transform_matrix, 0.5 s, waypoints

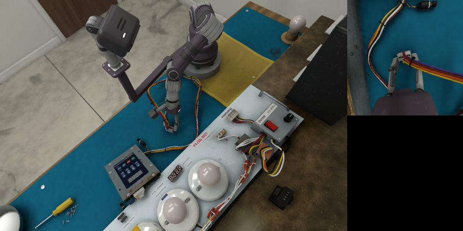R 125 -300 891, 9 -31 -95, -96 -29 0, 32. Camera 410 -449 1575, -40 24 -89, 69 72 -12
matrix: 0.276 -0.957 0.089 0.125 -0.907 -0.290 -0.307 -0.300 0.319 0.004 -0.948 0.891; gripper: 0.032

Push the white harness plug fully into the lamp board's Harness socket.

matrix: 0.287 -0.957 0.038 0.122 -0.947 -0.289 -0.138 -0.287 0.143 0.004 -0.990 0.886; gripper: 0.020
